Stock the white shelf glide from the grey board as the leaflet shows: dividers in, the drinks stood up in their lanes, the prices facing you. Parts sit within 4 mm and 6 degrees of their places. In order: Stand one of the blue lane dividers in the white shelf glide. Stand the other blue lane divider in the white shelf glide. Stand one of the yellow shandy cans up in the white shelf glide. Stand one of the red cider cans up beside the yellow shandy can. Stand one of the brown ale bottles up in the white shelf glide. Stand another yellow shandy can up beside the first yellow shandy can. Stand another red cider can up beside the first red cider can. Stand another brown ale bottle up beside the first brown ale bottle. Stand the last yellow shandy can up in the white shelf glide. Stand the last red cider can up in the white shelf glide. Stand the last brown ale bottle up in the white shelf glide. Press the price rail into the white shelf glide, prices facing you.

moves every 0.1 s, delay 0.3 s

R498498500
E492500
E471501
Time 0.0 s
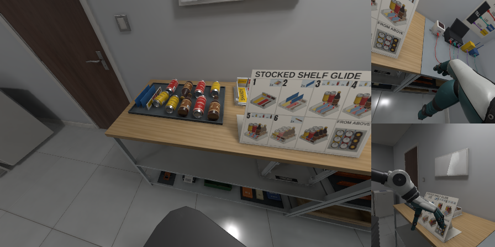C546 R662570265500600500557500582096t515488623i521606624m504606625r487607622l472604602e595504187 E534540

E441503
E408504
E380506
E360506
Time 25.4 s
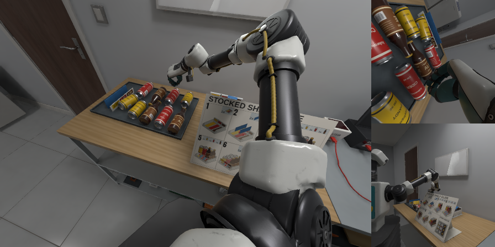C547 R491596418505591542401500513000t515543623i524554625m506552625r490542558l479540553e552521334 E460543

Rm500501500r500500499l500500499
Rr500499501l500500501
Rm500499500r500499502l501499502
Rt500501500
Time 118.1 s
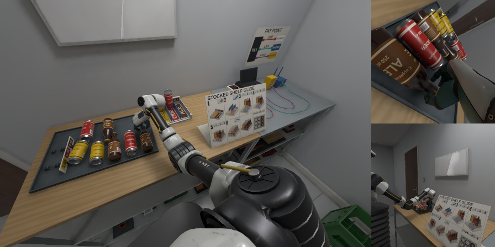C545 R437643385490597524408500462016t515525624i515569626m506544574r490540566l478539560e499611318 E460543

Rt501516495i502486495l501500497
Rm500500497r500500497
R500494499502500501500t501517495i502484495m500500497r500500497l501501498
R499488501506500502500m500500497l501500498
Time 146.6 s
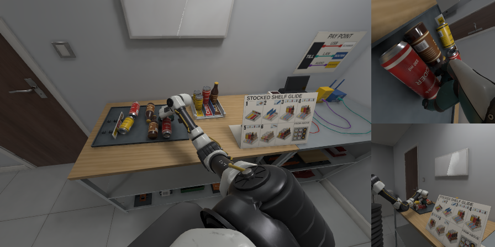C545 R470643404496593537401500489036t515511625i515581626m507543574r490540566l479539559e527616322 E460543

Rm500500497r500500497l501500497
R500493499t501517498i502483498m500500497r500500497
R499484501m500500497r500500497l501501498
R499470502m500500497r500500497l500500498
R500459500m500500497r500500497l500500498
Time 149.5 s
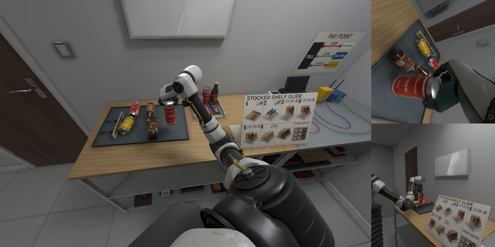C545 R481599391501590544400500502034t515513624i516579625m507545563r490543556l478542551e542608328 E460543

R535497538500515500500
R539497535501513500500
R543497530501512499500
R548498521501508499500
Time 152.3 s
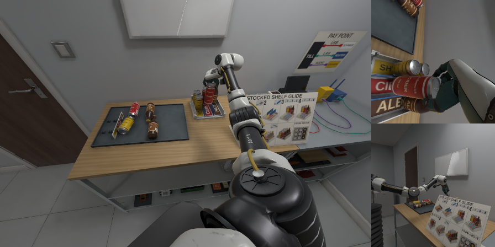C545 R542600441518590541409500541034t515513624i516579625m507545563r490543556l478542551e556582338 E460543

R500496498
hold
R500498498501500499500
R499501499503500498500
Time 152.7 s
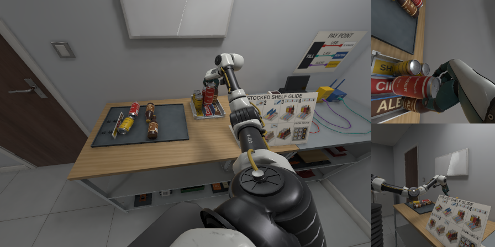C545 R542600440518590541409500541034t516513624i516579625m507545563r490543556l478542551e556582338 E460543

R499505501505500498500
R499512502506500498500
R499517503504500498500
R499520504502500499500
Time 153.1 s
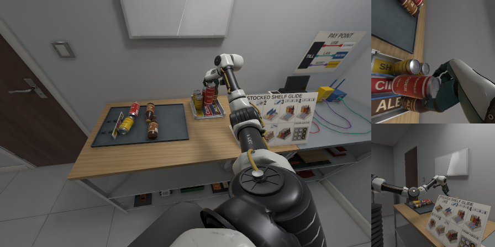C545 R542600441519589542409500541034t516513624i516579625m507545563r490543556l478542551e556583338 E460543

R498518504
R498514502
R499508500
R500504498
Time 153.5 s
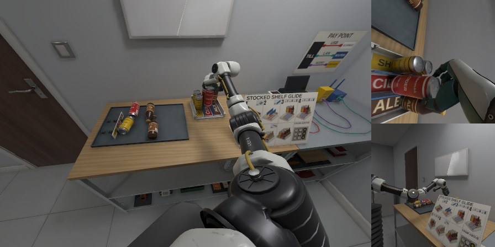C545 R542608444521586547409500541034t517513624i516579625m507545563r490543556l478542551e557587336 E460543

R500502498
hold
hold
hold
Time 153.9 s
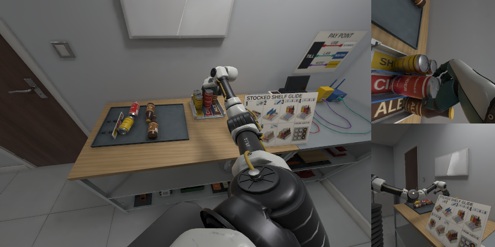C545 R542613445521586547409500541034t517513624i516579625m507545563r490543556l478542551e555588336 E460543

R499498497501500500500t500531493
R499499497502500499500
R500499498502500499500
R500499498502500499500
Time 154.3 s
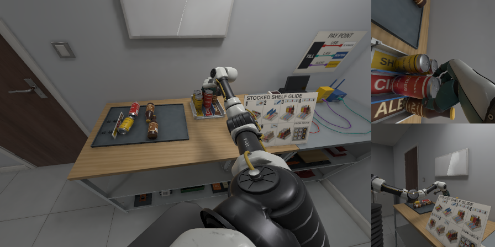C545 R542614445521586547409500541034t517513624i516579625m507545563r490543556l478542551e555588336 E460543

R500502498
R499503498501500500500
R499501498
hold
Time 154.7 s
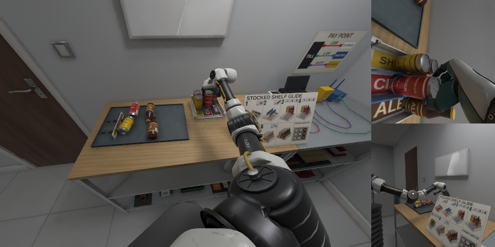C545 R542615445522584549409500541034t516513624i516579625m507545563r490543556l478542551e556589336 E460543

hold
R500498498t501516498i501484498
Rt499500500i500499500
Rt500498500i500502500
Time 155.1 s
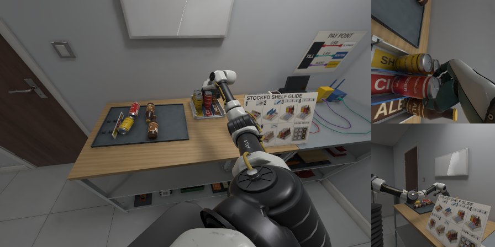C545 R542617446522584550409500541034t516513624i516579625m507545563r490543556l478542551e556590335 E460543

Rt500496500i500504500
Rt500492500i500509500m500499503r500499502l500499501
Rt500492500m500499506r500496504l501497503
Rt499496500i499504500r500499505l500499504
Rt499501500m500500506r500499503l500499503
Rt500502500m500500505r500501504l500501504
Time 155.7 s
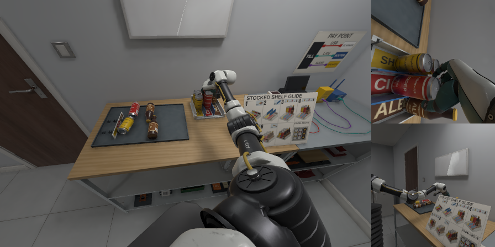C545 R542617446522584550409500541045t515506625i516587626m507544565r490542557l478541551e556590336 E460543

Rm500499505r500500504l501499504
Rl501499504
Rt500501500r500500502
hold
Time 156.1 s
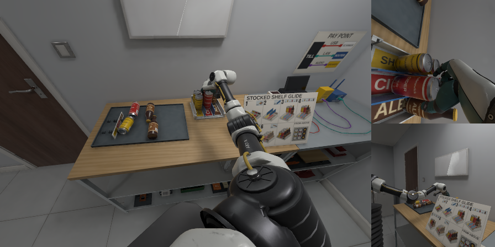C545 R542617446522584550409500541046t515504625i515588626m507544573r490541563l478540557e556590336 E460543

R500496497r500499501
R500487497r500499501
R499476498t500505500i500495500
R492465497t500511500i500489500
R481461495t500511500i500489500
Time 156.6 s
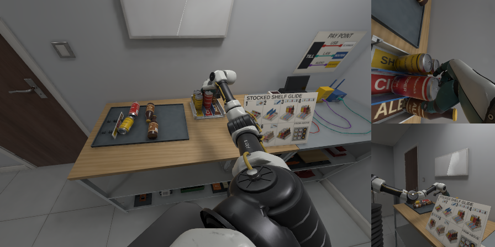C545 R542615445522584550409500541045t515505625i515588626m507543574r490540566l479539560e556590336 E460543

R466468493t500509500i500495500
R454480491i501494499m500500499
R448494487499497503500t500501500i500497500m500501500
R449504484498494506500t500503499i500494499
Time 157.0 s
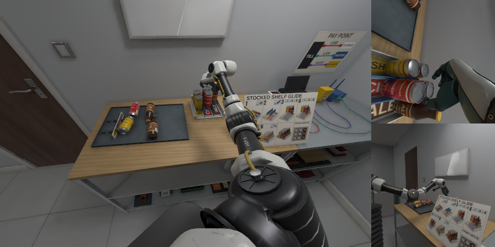C545 R536603445522584550409499541030t515515625i515578626m507543574r490540566l479539560e553587338 E460543

R453512480497492508500t501514497i501485497m500500498r500500498l500500498
R455515477497490511500t500501500i500501500m499500500r499500500l501500500
R456517476496488513500r500500501l500500501
R457517476495488513500l500500501
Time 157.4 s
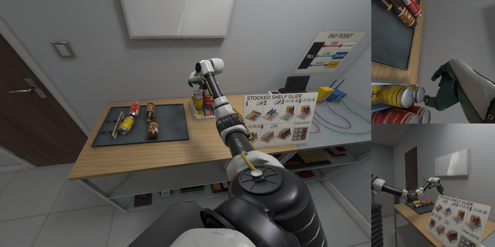C545 R516602440515586549407496536023t515520624i515572625m507544574r490540566l479539559e545591338 E460543

R455518475495488513500m500500501
R457518476496488513500
R457518476496487513500t500499500
R456519476496487513500
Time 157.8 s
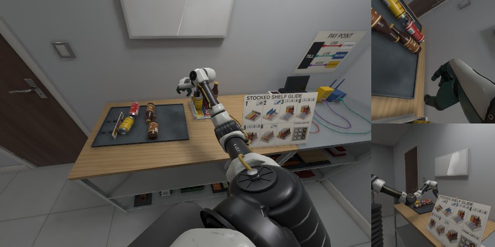C545 R496610430492589544404481521023t515520624i515574625m506544574r490540566l479539560e544598335 E460543

R456518476496488513500
R458518477495488513500
R458518477495488513500
R460517479496489512500
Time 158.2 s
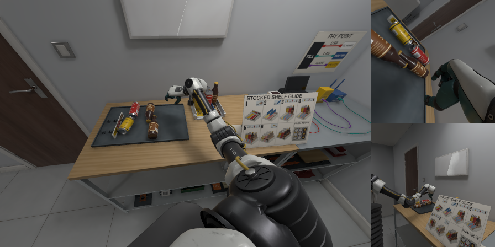C545 R477619421468588536407464506024t515519624i515574625m506544574r490540566l479539560e541603332 E460543

R468513482497491510500
R477508487498494507500
R488503492499497504500
hold
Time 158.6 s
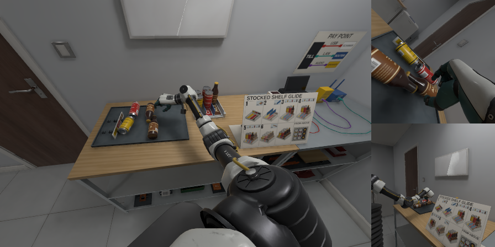C545 R459627412448582523415448494024t515519624i515574625m506544574r490540566l479539560e533606330 E460543

hold
hold
hold
R500498499
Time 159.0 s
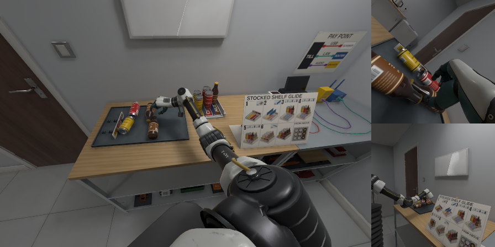C545 R454628409443580520418444491024t515519624i515574625m506544574r490540566l479539560e529607330 E460543

R500499500
hold
hold
hold
R497507498
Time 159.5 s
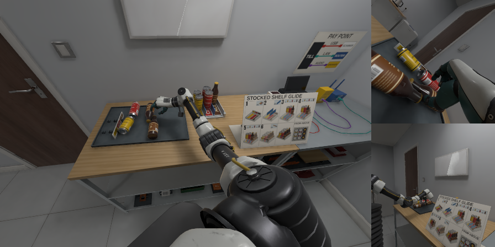C545 R454629410443580520418444491024t515519624i515574625m506544574r490540566l479539560e529606330 E460543

R494517497
R492523497
R492523497
R493521498
R494516498t500506500i500495500
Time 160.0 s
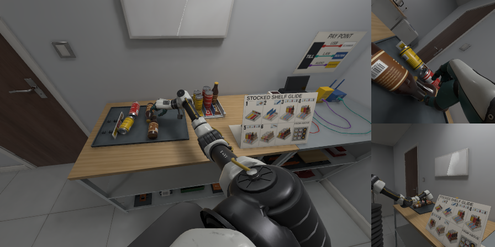C545 R453634409443580520418444491024t515519624i515574625m506544574r490540566l479539560e528607330 E460543

R496509498t500512500i500489500
R499503498t500512500i500489500
Rt500498500i500488500
Rt501502499i501496499m500500499r500500499
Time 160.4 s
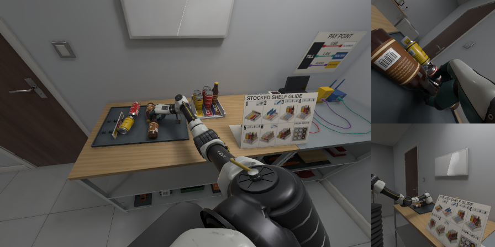C545 R450643409443580520418444491018t515524625i515571625m506544574r490540566l479539560e523606330 E460543

Rt502510497i502491497m500500497r500500497l500500498
Rt502519495i502488495l501500497
Ri502486495m500500497r500500497
R500496498502500498500t501517495i502483495m500500497r500500497l501501497
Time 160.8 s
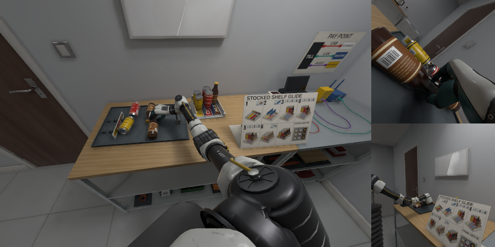C545 R450643409443580520418444491013t515526624i515566626m506544573r490540565l479539559e523606330 E460543

R499491498504502496500m500500497r500500497
R498485498507503494500m500500497r500500497l500500498
R498479497510505491500i502484495m500500497r500500497l500500498
R498476497513506489500
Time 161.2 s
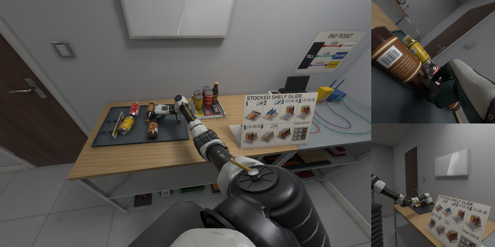C545 R450643409446581523416446491012t515528624i515566625m506544569r490540561l479540555e523608329 E460543

R497476497513506489500m500500497r500501498l500501498
R497476496513505490500
R498478494513504490500m500500497r499501498l500501498
R499479494514504489500
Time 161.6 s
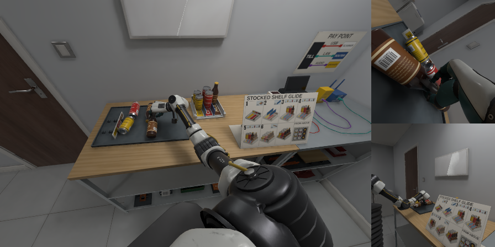C545 R450636409458583537409459490012t514527624i515565625m506544566r491540559l479540553e524613325 E460543

R498480493514503489500
R498481492514503489500m500501499r500502499l500501499
R499482491514502489500
R499483489514502489500
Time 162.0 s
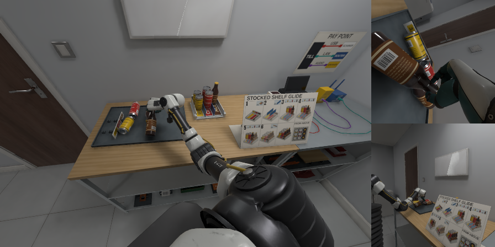C545 R450627409473579555404475489012t515528624i515565625m506544563r490541557l478541551e521617320 E460543

R499481486514502489500
R500478479512501491500
R503475469
R504478462502500498500
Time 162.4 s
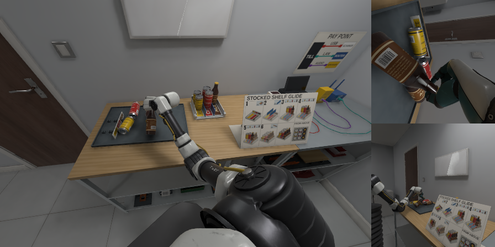C545 R450620406487570571401493489012t516528624i515566625m506545562r490543556l478542551e514620315 E460543

R504485460
R504491462
R503496465
R502499470
